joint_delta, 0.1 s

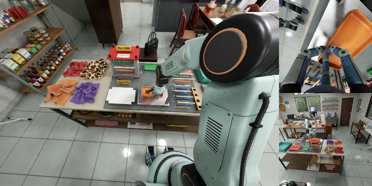R joints -13 24 113 -2 35 14, 419 103 901, 0 1 -100, 100 0 0, 0, tips 0 -9 146, 6 4 145, -5 4 146. Torso joints 270. Base. Camera 43 213 1507, 55 3 -84, 5 -100 0

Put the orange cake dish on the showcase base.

R500507503500488500518t500518489i477486481m523485481 B500500500
